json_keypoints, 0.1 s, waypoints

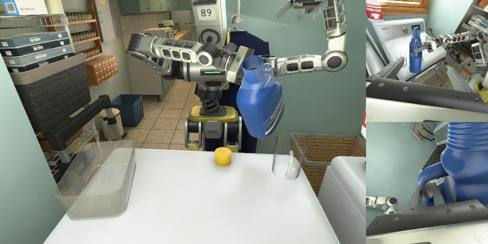R 461 185 1261, 24 93 -28, 74 -36 -57, 24. L 272 285 1420, 62 -63 -47, -71 -70 0, 110. Camera 1144 30 1453, -87 -16 -46, -15 99 -5
{"right": {"points": [432.2, 73.8, 1295.1, 445.1, 193.3, 1274.0, 477.5, 177.3, 1248.8]}, "left": {"points": [197.6, 360.7, 1476.1, 226.0, 239.6, 1420.0, 318.4, 331.1, 1419.8]}}

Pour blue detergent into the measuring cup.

{"right": {"points": [404.2, 115.8, 1279.1, 411.3, 234.3, 1258.8, 424.1, 229.1, 1243.7]}, "left": {"points": [196.8, 360.1, 1475.8, 225.1, 238.9, 1419.7, 317.6, 330.2, 1419.8]}}
